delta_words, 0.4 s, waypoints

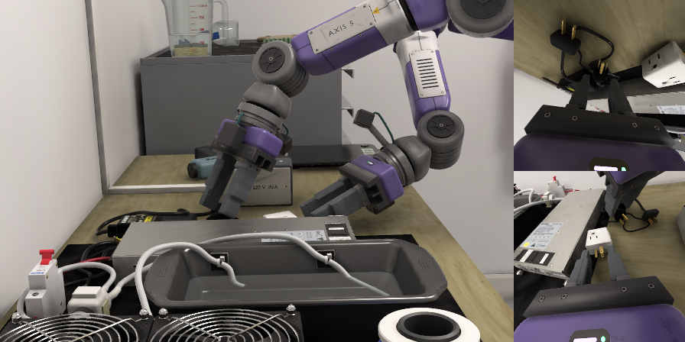R 77 303 959, -87 41 -28, -31 0 95, 32. L -64 288 975, -44 84 -31, 67 8 -74, 36. Camera 1085, -1 24 97, 100 3 0

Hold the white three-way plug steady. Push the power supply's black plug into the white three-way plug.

R left 15 down 7 near 5 tipaway 0 L left 9 down 15 near 6 tipaway 0
